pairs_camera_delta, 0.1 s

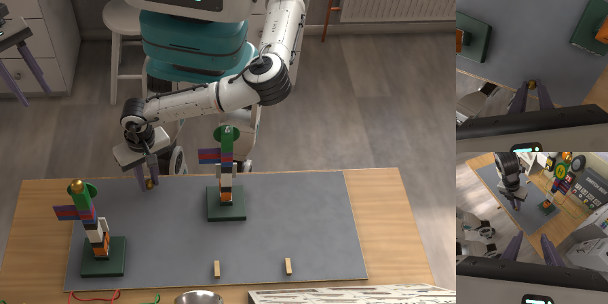R -446 -132 1188, 41 82 40, -69 57 -46, 48. L -205 80 1329, -1 62 78, -84 42 -35, 24. Base. Camera 1148, 1 -62 -78

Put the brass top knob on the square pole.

R: position x=+0 y=+0 z=+0 | L: position x=+19 y=-29 z=-42 rotation rx=+0.0 ry=-3.4 rz=-4.2 grip=-9 | base forward=+0 left=+0 turn_left=+0.0
